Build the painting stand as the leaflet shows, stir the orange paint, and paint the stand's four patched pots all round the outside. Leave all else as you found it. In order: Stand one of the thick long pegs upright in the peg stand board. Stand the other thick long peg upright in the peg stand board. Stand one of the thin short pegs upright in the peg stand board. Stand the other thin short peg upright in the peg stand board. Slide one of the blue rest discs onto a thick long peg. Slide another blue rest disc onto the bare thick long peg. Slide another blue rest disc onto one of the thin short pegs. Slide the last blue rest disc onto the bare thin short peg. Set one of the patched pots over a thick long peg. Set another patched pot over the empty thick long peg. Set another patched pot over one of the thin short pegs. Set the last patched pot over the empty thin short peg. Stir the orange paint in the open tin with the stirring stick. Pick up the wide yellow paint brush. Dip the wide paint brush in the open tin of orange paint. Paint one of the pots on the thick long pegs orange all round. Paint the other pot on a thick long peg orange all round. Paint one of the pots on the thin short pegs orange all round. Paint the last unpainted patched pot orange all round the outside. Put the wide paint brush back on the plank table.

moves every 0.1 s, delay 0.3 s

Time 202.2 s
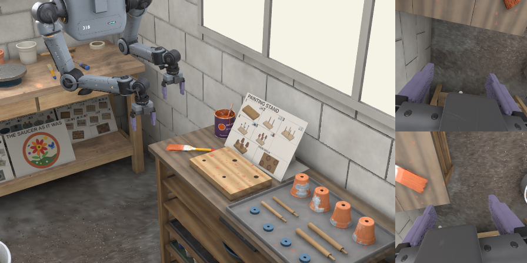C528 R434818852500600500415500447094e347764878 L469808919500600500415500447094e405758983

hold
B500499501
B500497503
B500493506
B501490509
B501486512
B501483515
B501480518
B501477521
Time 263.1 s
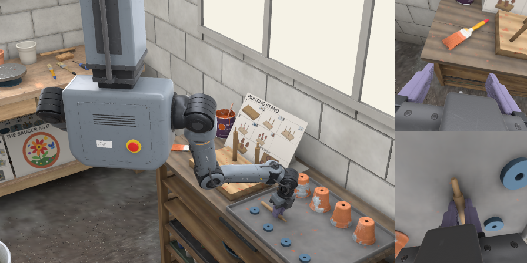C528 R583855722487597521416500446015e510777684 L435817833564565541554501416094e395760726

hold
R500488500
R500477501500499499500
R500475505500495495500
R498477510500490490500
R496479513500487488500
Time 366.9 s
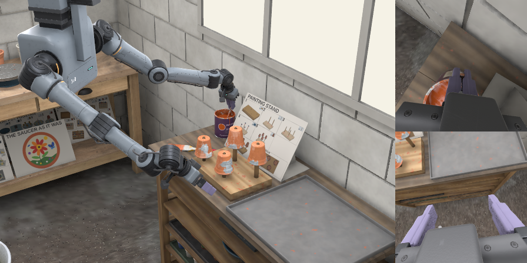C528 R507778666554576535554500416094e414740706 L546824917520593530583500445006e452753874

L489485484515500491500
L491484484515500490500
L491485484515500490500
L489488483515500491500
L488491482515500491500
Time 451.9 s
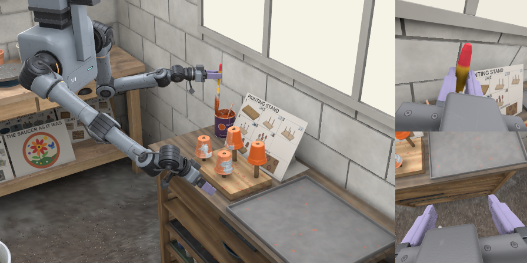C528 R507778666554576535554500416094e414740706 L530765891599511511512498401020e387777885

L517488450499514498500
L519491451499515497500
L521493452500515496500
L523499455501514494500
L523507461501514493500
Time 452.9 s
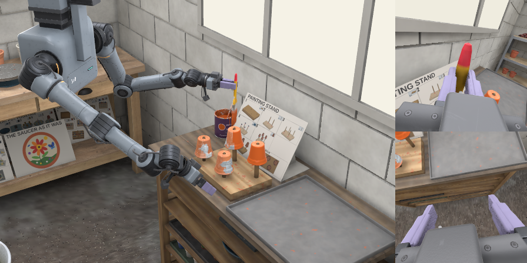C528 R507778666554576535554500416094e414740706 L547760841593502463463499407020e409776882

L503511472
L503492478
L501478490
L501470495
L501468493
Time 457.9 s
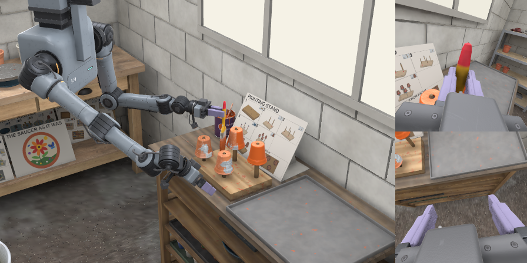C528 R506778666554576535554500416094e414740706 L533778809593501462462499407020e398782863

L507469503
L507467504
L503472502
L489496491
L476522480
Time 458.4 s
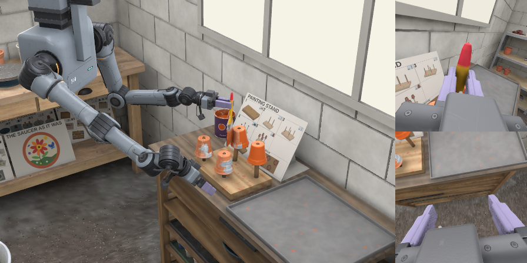C528 R507778666554576535554500416094e414740706 L540767812592502462462498407020e406781865

L480541478500500499500
L496544484
L510531501
L516514515
L513493515
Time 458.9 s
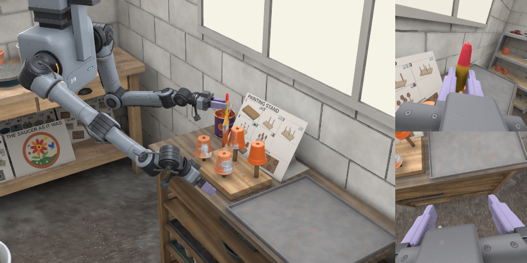C528 R506778666554576535554500416094e414740706 L534770806593501462462499407020e401782862

L506477508
L504470504
L505468505
L505467506
L502473502
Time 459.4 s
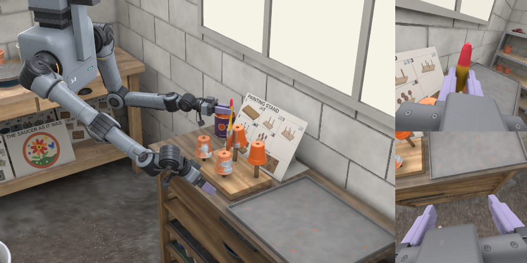C528 R507778666554576535554500416094e414740706 L539773810592501462462499408020e404782863

L494497488
L488523474
L494541473
L507543483
L512530503
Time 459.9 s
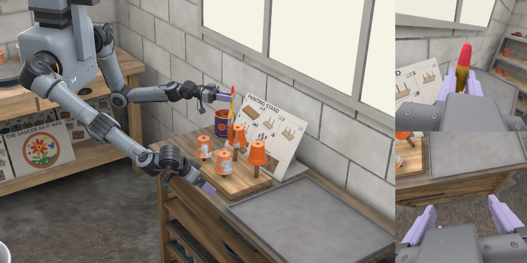C528 R507778666554576535554500416094e414740706 L540761809592501462462499408020e407781863

L509513518
L505494517
L503478508
L503470506
L503468507
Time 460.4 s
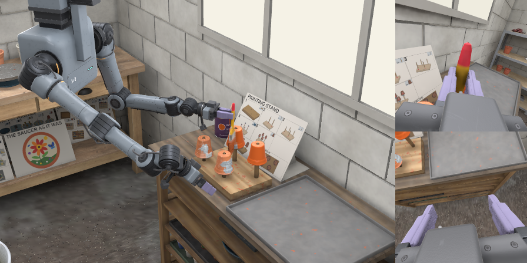C528 R507778666554576535554500416094e414740706 L542778805592501462462499408020e407782860

L502468507
L502472503
L500496487
L500523473
L504541474
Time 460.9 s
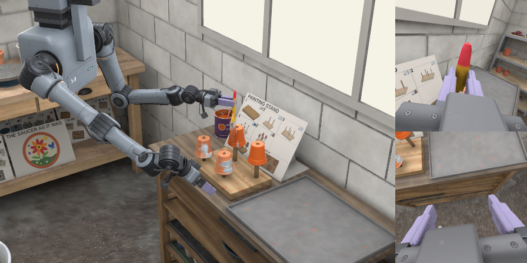C528 R507778666554576535554500416094e414740706 L543763809592501462462498408020e410781863

L508543487
L505530508
L500514522
L499495519
L499478509
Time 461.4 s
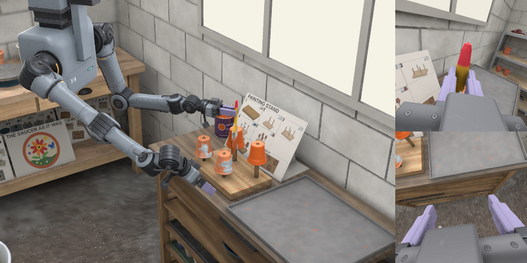C528 R507778666554576535554500416094e414740706 L545775800592501462462499408020e411781857

L500469506
L500468507
L500468507
L500469504
L501471493
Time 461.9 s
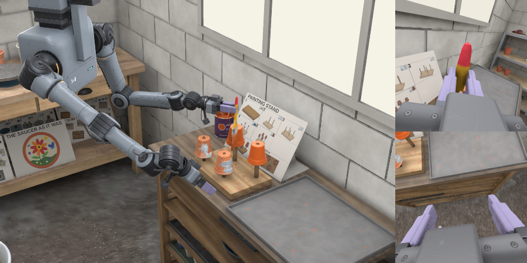C528 R507778666554576535554500416094e414740706 L545770808592501462462499408020e410781862

L502473483
L501472483500498502500
L499474494499496504500
L496483519499494504500
L494494542499493504500
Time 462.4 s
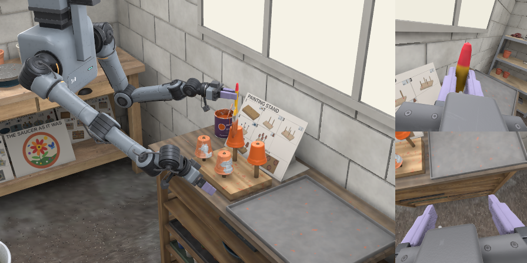C528 R507778666554576535554500416094e414740706 L545753806592501462462499408020e415780861

L493501552500493503500
L494503553500492502500
L494504552500492502500
L494506552500492502500
L493508553500492502500
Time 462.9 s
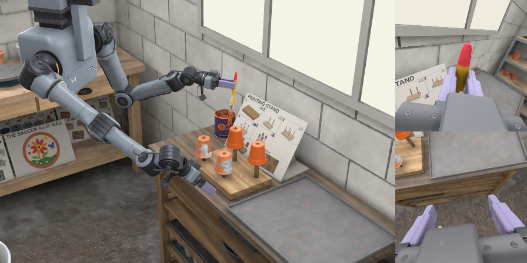C528 R507778666554576535554500416094e414740706 L543746819596508473473496404020e413780863

L493509553500492501500
L494509552500492501500
L494510552500492500500
L493512551501492500500
L493514551501492500500
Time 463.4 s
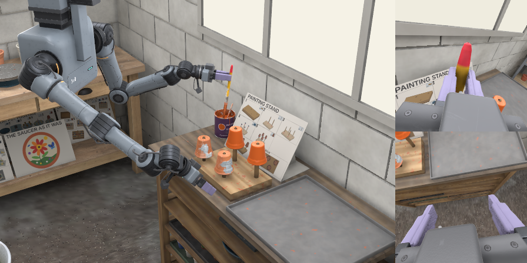C528 R507778666554576535554500416094e414740706 L540750849599511487488495401020e404780874

L494515550501491499500
L493517549501491498500
L493520548502491497500
L493522547502492496500
L493525542502492496500
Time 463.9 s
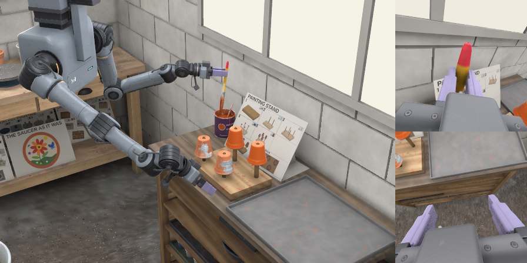C528 R507778666554576535554500416094e414740706 L537757877599511503503497400020e396779881

L494528535502492495500
L496532521501495496500
L498535508
L499536502500499500500
L500535500
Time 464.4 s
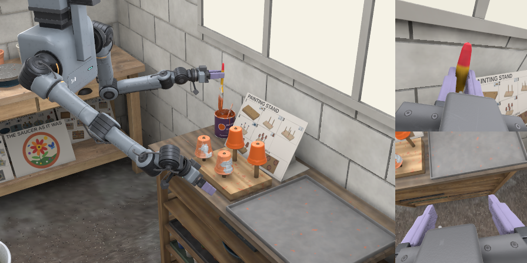C528 R507778666554576535554500416094e414740706 L533770902598503518518499402020e390779881

L500531499
L500525500
L500514500
hold
L500500500
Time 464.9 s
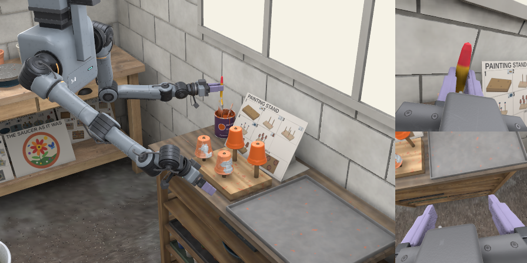C528 R507778666554576535554500416094e414740706 L533789904598501520520499402020e390780877

hold
hold
hold
hold
hold
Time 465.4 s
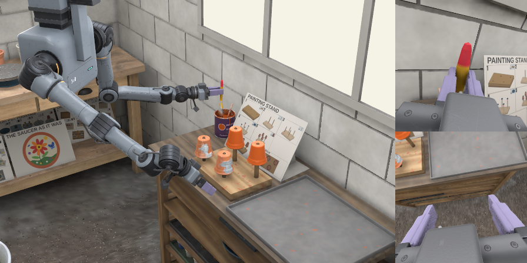C528 R507778666554576535554500416094e414740706 L533793904598501520520499402020e391780877

L500489500
L500476500501500499500
L501467501
L501464500
L501464495501501500500
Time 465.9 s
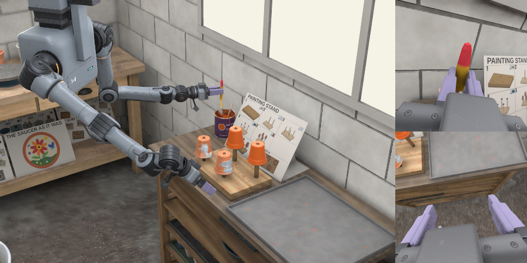C528 R507778666554576535554500416094e414740706 L533791904598501520520499402020e390780877

L500467488501502501500
L501476473500505505500
L502485456500509508500
L502489449500509509500
L502489447499509508500
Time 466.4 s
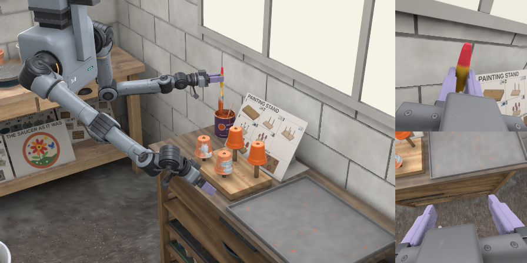C528 R507778666554576535554500416094e414740706 L533772901598501519519501402020e389779880

L503488446498509506500
L504488446497508504500
L504489446497507503500
L504489446497506503500
L504489447497506502500
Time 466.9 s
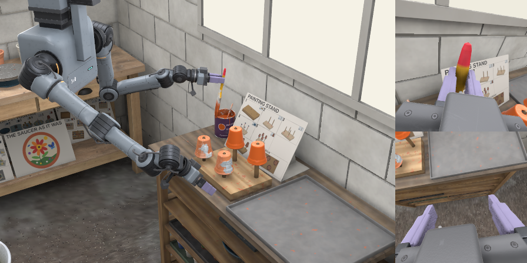C528 R507778666554576535554500416094e414740706 L534765874599516503503501400020e392780879

L503488447497506500500
L503489446497506499500
L503491446496506499500
L504491446496505499500
L503491446497505498500
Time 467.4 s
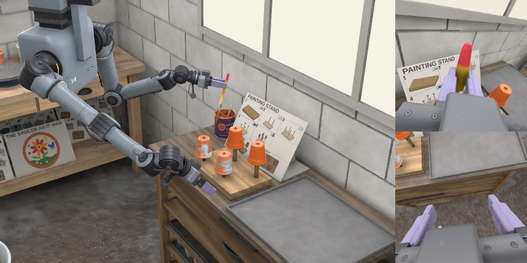C528 R507778666554576535554500416094e414740706 L535759844597520490490495401020e399782868

L503493445497505497500
L502495446497505496500
L501497446497504496500
L501499446498504495500
L500503446499504494500
